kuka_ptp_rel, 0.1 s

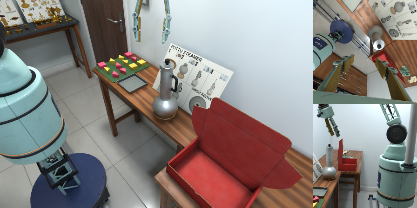R joints 16 23 116 -24 58 140, 533 -268 442, -33 -27 -90, 65 -76 -1, 90. Torso joints 268. Camera 66 -814 744, 50 54 -68, 74 -67 1

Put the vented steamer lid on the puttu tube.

END
